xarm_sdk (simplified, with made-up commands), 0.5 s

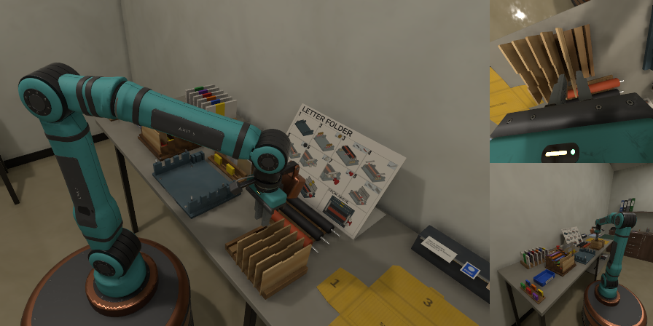R 335 -411 150, 1 1 -100, 16 99 1, 20. Camera -162 -809 802, 58 56 -59, 72 -69 6
arm.set_servo_cartesian([335.3, -410.9, 150.1, 179.4, 0.2, 171.0])
arm.set_gripper_position(152)

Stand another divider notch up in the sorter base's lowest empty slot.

arm.set_servo_cartesian([335.2, -418.1, 134.7, 179.8, 0.2, 171.6])
